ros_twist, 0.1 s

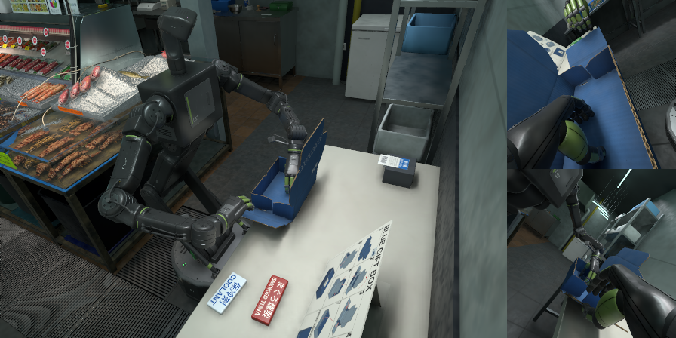R 398 -256 116, 2 56 -83, 2 83 56, 22, tips 16 31 123, 21 67 124, 4 69 125, -12 70 122, -28 72 109. L 449 52 18, -3 -2 -100, -33 94 -1, 58, tips 15 -11 125, 21 -83 125, 4 -83 126, -13 -84 121, -27 -86 109. Base. Camera 849 -871 870, -42 68 -60, 88 48 -7

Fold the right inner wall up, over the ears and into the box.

right_twist: {linear: {x: 0.002, y: -0.172, z: -0.131}, angular: {x: 0.24, y: -0.01, z: -0.01}}
right_gripper: {position: 0.035}
right_thumb: {thumb_x: 0.000, thumb_y: 0.000, thumb_z: 0.000}
right_index: {index_x: 0.000, index_y: 0.000, index_z: 0.000}
right_middle: {middle_x: 0.000, middle_y: 0.000, middle_z: 0.000}
right_ring: {ring_x: 0.000, ring_y: 0.000, ring_z: 0.000}
right_little: {little_x: 0.000, little_y: 0.000, little_z: 0.000}
left_twist: {linear: {x: 0.000, y: 0.000, z: 0.000}, angular: {x: 0.00, y: 0.00, z: 0.00}}
left_gripper: {position: 0.061}
left_thumb: {thumb_x: 0.000, thumb_y: 0.000, thumb_z: 0.000}
left_index: {index_x: 0.000, index_y: 0.000, index_z: 0.000}
left_middle: {middle_x: 0.000, middle_y: 0.000, middle_z: 0.000}
left_ring: {ring_x: 0.000, ring_y: 0.000, ring_z: 0.000}
left_little: {little_x: 0.000, little_y: 0.000, little_z: 0.000}
cmd_vel: {linear: {x: 0.000, y: 0.000}, angular: {z: 0.00}}
